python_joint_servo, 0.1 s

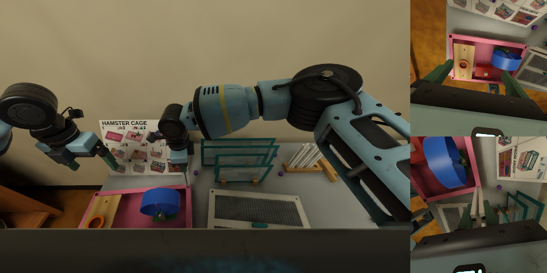R joints 110 -2 -109 88 102 -72 -9, 387 81 1003, 0 0 -100, 100 9 0, 24. L joints 106 74 -89 128 96 -94 54, 332 332 1084, 0 -1 -100, 0 -100 1, 110. Torso joints 509. Base. Head 0 45. Camera 106 0 1436, 71 0 -71, 0 -100 0
right.servo_j([1.922, -0.038, -1.895, 1.534, 1.775, -1.249, -0.150])
right.gripper.move(0.024)
left.servo_j([1.858, 1.299, -1.561, 2.242, 1.679, -1.643, 0.948])
left.gripper.move(0.110)
torso.move(0.509)
base.move(0.000, 0.000, 0.000)
head.move(0.001, 0.787)

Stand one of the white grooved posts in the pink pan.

right.servo_j([1.917, -0.036, -1.898, 1.536, 1.769, -1.246, -0.149])
right.gripper.move(0.000)
head.move(-0.001, 0.787)
